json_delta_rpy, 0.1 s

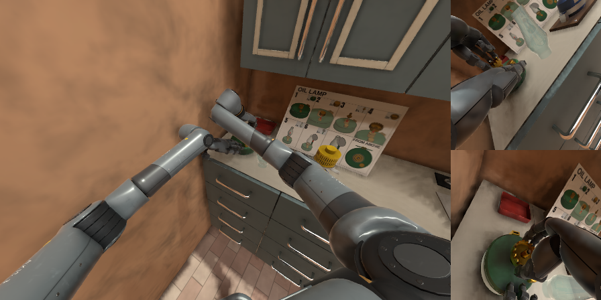R 704 -300 93, 1 -1 -100, 25 -97 1, 49, tips 15 14 123, 27 80 125, 6 80 125, -14 43 56. L 619 -168 25, 5 -12 -99, -27 95 -13, 29, tips 58 -103 74, 34 -145 95, 6 -153 101, -22 -144 97. Base. Head -17 41. Camera 128 -23 530, 72 -22 -66, -30 -96 0

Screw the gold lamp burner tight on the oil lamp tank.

{"right": {"position": {"x": 0.4, "y": -0.1, "z": 0.1}, "rotation": {"roll": 0.0, "pitch": -0.1, "yaw": 0.8}, "grip": 0.37, "thumb": {"thumb_x": -2.0, "thumb_y": -13.5, "thumb_z": 2.5}, "index": {"index_x": 0.5, "index_y": 7.1, "index_z": 1.0}, "middle": {"middle_x": 0.0, "middle_y": 7.1, "middle_z": 1.5}}, "left": {"grip": 0.15}}
